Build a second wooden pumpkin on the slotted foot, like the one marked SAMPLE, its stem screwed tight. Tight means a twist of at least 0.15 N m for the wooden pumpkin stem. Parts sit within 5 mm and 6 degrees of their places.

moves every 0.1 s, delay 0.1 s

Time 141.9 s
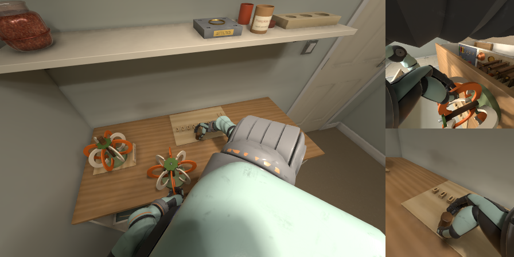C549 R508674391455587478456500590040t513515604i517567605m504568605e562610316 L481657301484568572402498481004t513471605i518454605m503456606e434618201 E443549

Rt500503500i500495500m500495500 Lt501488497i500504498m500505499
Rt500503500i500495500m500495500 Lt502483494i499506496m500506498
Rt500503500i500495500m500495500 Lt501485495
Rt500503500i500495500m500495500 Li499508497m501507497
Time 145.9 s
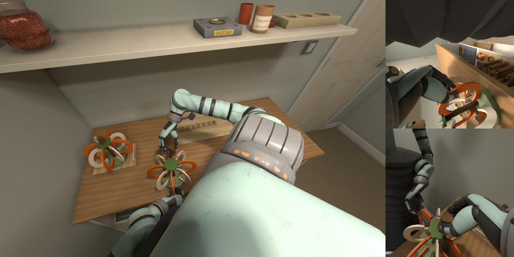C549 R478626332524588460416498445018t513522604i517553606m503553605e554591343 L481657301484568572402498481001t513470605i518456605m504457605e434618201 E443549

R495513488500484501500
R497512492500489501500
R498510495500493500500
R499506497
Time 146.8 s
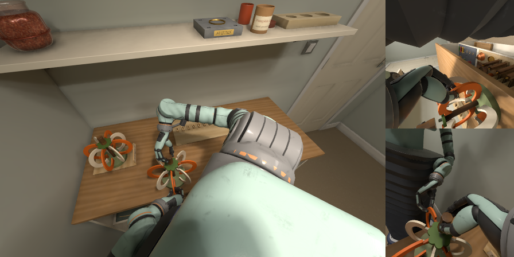C549 R475634327534588467435497424018t513522604i517553606m503553605e544594344 L481657301484568572402498481001t513470605i518456605m504457605e434618201 E443549

R502499501
R502500500
R501501499
R500502499
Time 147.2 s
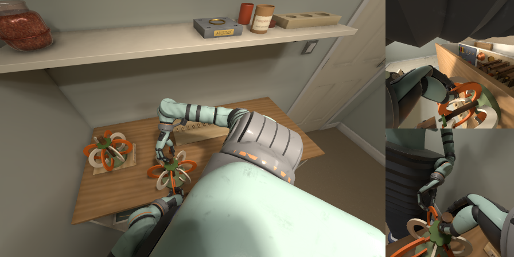C549 R476634328534588468436497423018t513522604i517553606m503553605e544594345 L481657301484568572402498481001t513470605i518456605m504457605e434618201 E443549

R500503499
R501503499
R501503498e500505495
R500502498
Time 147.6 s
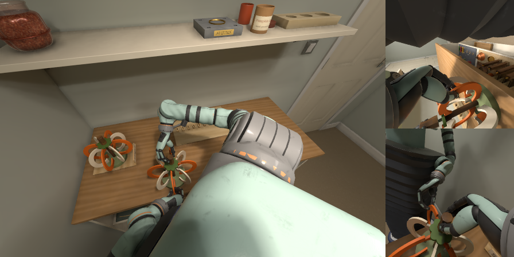C549 R476636328534588468436497423018t513522604i517553606m503553605e544595344 L481657301484568572402498481001t513470605i518456605m504457605e434618201 E443549

R500502499t501513497i500489497m500498500
hold
hold
R500501499500500500500
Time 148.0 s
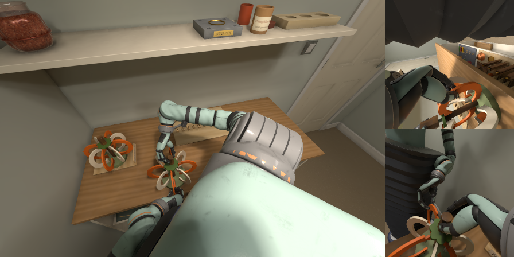C549 R476637329534588468436497423018t514522604i518553606m503553605e543596343 L481657301484568572402498481001t513470605i518456605m504457605e434618202 E443549

hold
R500502498
R500503498499499499500
R500503498
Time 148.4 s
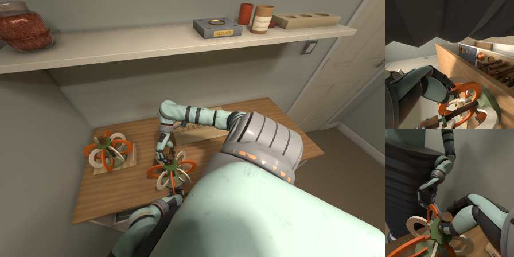C549 R476637328534588467436496423018t514522604i518553606m503553605e543596343 L481657301484568572402498481001t513470605i518456605m504457605e434618201 E443549

R500503499
hold
hold
Rt498513497m501497499
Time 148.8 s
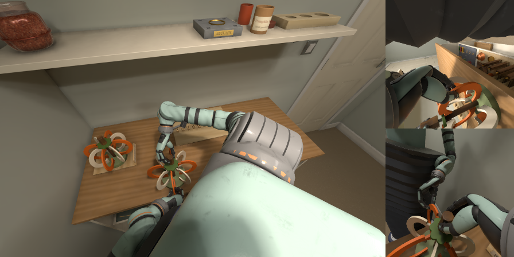C549 R476638328535588467437496423018t514522604i518552606m503553605e542596343 L481657301484568572402498481001t513470605i518456605m504457605e434618202 E443549

hold
hold
R501502499500502501500
R501502499501504502500
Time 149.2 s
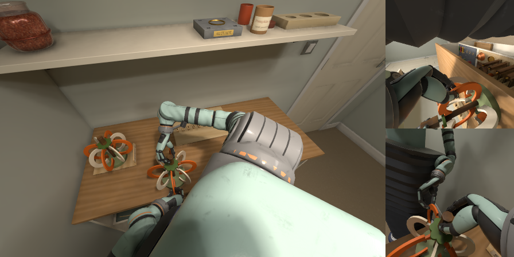C549 R476638328535588467437496423018t514522604i518551605m504553605e542596343 L481657301484568572402498481001t513470605i518456605m504457605e434618202 E443549

R501503498
R501503498500501500500
hold
R500503498
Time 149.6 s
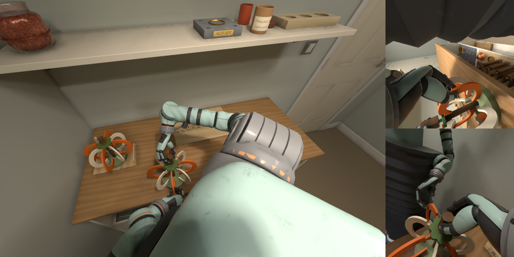C549 R476638329532589466434495425018t513521605i518551605m504553605e544597342 L481657301484568572402498481001t513470605i518456605m504457605e434618202 E443549

R500503498500500500500
hold
Li499505498m500509495
hold
hold
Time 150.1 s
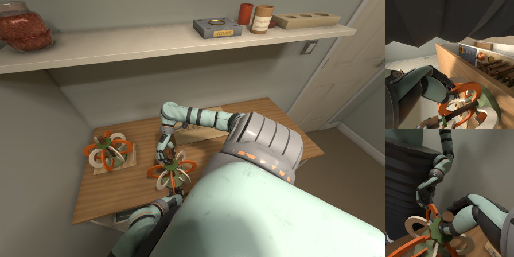C549 R476638328532589466434495425018t513521605i518551605m504553605e544597342 L481657301484568572402498481001t513470605i518456605m504457605e434618202 E443549

R500500499
R500497498
R500497497502499499500
R499497496504499497500t501512497i499493498m500498500
